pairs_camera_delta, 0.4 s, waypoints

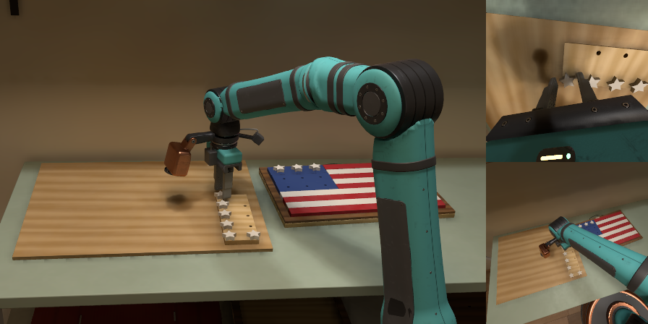R -50 67 1679, -4 90 43, 44 40 -81, 38. Camera 823, 5 -90 -43

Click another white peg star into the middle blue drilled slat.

position x=+1 y=+7 z=+3
